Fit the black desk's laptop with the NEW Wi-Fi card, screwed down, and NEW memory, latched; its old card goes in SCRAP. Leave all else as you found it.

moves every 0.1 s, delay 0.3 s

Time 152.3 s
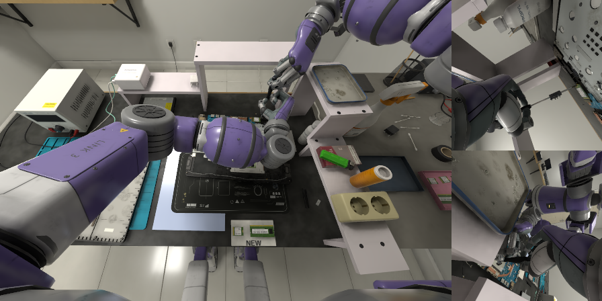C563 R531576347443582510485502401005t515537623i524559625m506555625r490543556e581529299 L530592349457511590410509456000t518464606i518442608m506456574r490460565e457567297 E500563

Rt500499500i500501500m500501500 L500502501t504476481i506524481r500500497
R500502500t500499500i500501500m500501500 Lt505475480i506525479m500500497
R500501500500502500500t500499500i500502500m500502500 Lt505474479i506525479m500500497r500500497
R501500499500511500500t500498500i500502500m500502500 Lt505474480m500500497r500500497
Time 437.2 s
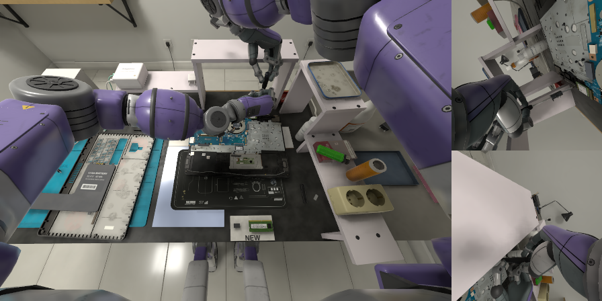C563 R525576351520583447594499534011t515535624i523560624m507561625r490543556e532519307 L528592353530515594405505530000t517464606i519445608m507456571r490459563e424553300 E500563

R497499496500453500500i500499500 Lt501490495i502511493m500500499
R497500495499450500500i500498500
R498501494499450500500e544484492 Lt502489494i502512492r500500499
R500501494499450500500e550489489 Lt502488494i502513492
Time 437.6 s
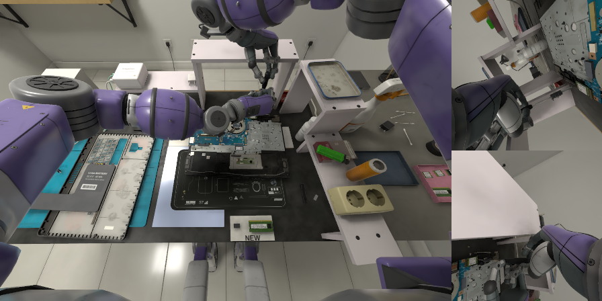C563 R526576352536582456579498561016t516532624i523564625m507563625r490543556e541510307 L528592353530515594405505529000t517464606i519445608m507456570r490459562e424553300 E500563

R501500494499449500500t500500501m500501500r500500501e552488484 L500502500
R502501494499449499500t500499501i500501500r500499503e556494480 Lt502487493i502514491m500500499e501498501
R502501494499449500500m500501500r500499504e563508476
R504502495498449500500t500499500i500502500r500499505e567518470 Lt503486492i504515490
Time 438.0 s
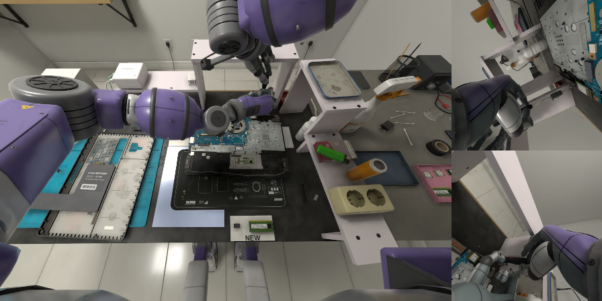C563 R526576351558581492515498599016t516532623i523562625m507563625r490543556e560502303 L528591353530515594405505529000t517464606i520446609m507456569r490459561e424553300 E500563

R506502496498450500500t499498500r500499505e561520465 Lt502485492i502515489r500499499
R506502498499451500500t499498501r500499505e549515465
R505501499500457500500i500501501r500499504e529500473 Lt503484491i504516488m500500499
R504501501500473501500e510491486
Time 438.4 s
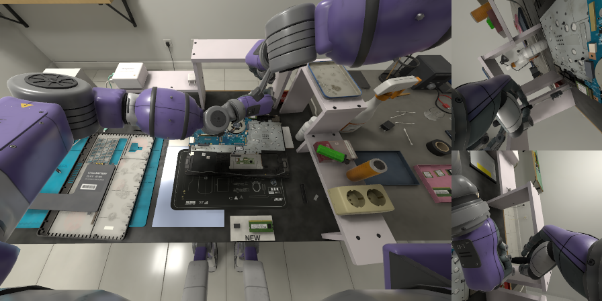C563 R526575350544581538434500575018t516531624i523563625m507564625r490542560e586503292 L528591353530515594405505529000t517464606i519446609m507456568r490459561e424552301 E500563

R502500502499487501500e501491495 Lt503483490i504518487
R501501501499492500500 Lt503482489i504518486m500500499r500500499
R501500501500493500500e493485500 Lt504482489
R501502500499492500500 Lt504481488i505519485
